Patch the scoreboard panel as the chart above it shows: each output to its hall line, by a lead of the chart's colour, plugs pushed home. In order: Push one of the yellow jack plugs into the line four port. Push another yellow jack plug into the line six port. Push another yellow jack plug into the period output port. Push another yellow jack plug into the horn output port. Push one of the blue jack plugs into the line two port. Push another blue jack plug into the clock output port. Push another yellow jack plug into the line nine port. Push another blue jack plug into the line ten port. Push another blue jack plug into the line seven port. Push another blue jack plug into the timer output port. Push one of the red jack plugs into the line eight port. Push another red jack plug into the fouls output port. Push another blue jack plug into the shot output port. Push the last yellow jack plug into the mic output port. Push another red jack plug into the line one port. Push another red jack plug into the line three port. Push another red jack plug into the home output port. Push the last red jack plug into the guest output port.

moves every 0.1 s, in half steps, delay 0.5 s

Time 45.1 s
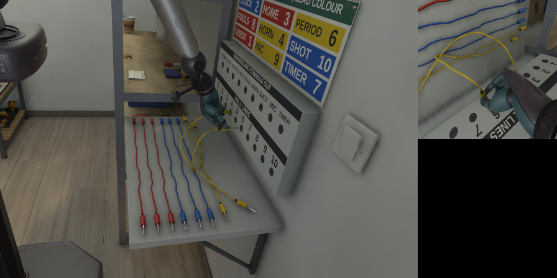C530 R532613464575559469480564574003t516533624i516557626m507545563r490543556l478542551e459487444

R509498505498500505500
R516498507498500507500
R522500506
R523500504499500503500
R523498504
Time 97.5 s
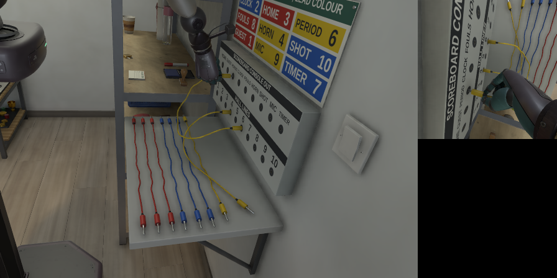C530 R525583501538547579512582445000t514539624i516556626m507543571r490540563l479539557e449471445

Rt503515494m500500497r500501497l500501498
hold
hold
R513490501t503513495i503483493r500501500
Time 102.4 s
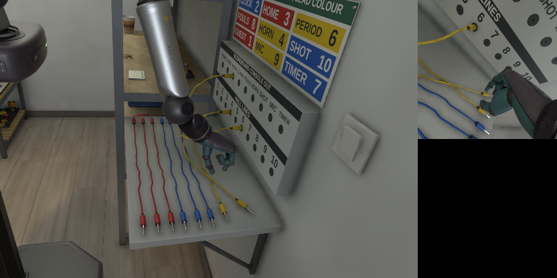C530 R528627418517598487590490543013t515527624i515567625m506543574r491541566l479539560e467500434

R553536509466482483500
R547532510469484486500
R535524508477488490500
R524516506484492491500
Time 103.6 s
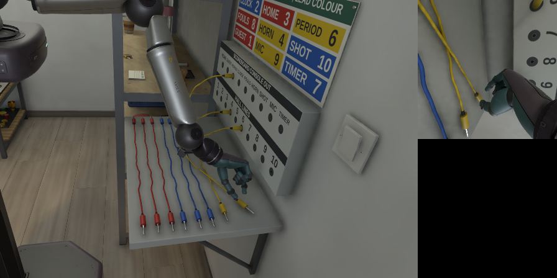C530 R546641416543577453573500568013t515527624i515567625m506543574r491541566l479539560e465529454

R509526486
R505524491
R502520495
hold
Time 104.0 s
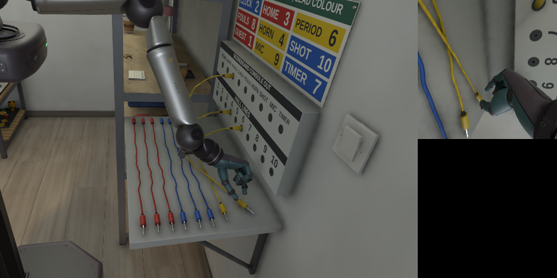C530 R547643414543577453573501568013t515527624i515567625m506543574r491541566l479539560e466530453

hold
hold
R497500499
hold
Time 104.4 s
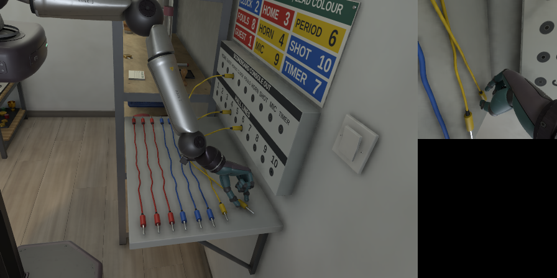C530 R548647413543577453573500568013t515527624i515567625m506543574r491541566l479539560e466534450

Rt500501500i500499500
Rt501507499i501493499m500500498r499500499l500500498
Rt501510498i501490498m500500497r499500497l500500497
Rt501515496i502485496m500500497
R499502498m500500497r500500497l501500497
Rt501511497i502490497m500500497r500500497
Rm500500497l501501498
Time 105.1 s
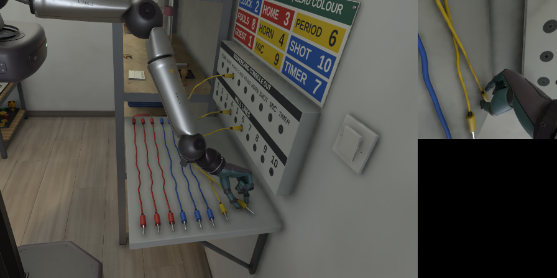C530 R548647413543577453573500568008t515531624i516564625m506543573r490540565l479539559e466535450

Rt502514495i502487495m500500497r500500497l500500498
Rt502517494i502483494m500500497l500500498
Rt503520492i503480492m500500497r500501497l500500498
Rt503523490i504478490m500500497l500501498
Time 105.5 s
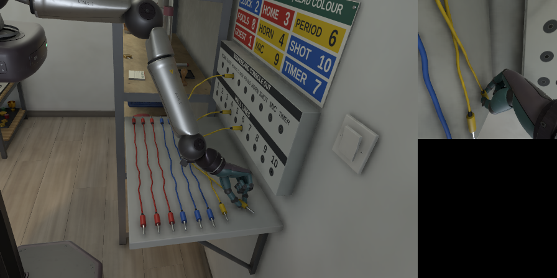C530 R548648413544577453573500568002t515535623i516560624m506543569r490540562l479539556e466535450

Rt504526488i505475488m500501498r500501498
R497502499t504527488i505474487m500501498r500501499l500501499
Rt504528487i503472486r500501499l500501499
Rt505528487m500501499
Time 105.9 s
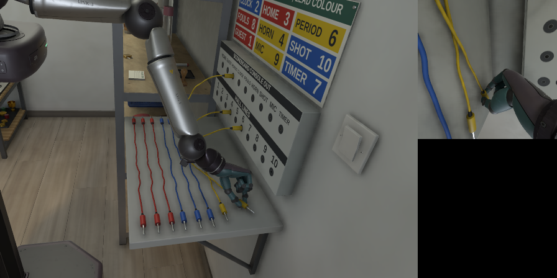C530 R548648413544577453573500568001t515535623i516559624m507544566r490540559l479540553e466535450

hold
Rr499501499
hold
hold
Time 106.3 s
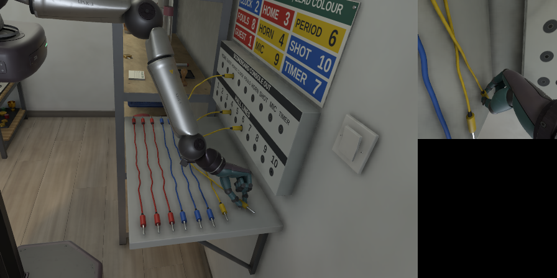C530 R548647413544577453573500568001t514536623i516559624m507545563r490542557l478541551e466535450

R486488497499498503500
R473474496495498504500
R455454494490498506500
R440440495483496511500t504522492i503479491
R428428496474494517500t503514496i501486495m500500499r500501499l500501499
R421424496468492521500t503514495
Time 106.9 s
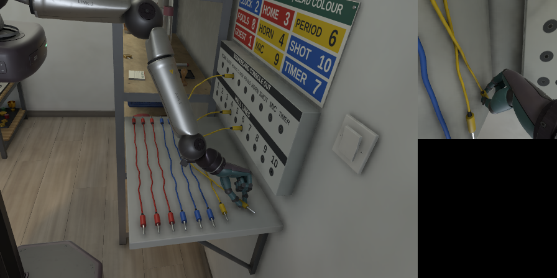C530 R548647413543577453573500568001t515536623i517559624m507545562r489543556l478541551e466535450

R418422498464490523500t504518493i500481492
R417422502460488524500t504521491i503479491m500500501
R420420505460486524500t504524490i505476489r500500501
R427418511458484525500t503527488i505473487l501499501
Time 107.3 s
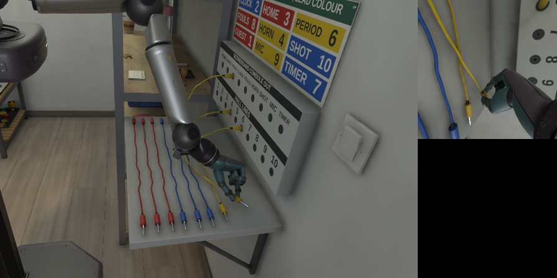C530 R539639412540575447571510569001t515536623i519559625m507545562r489543556l478542551e464524457

R436414518460482524500t503528487i506472486
R450410530462480523500t503529486i506470485
R463406542463476521500
R474404553464472518500
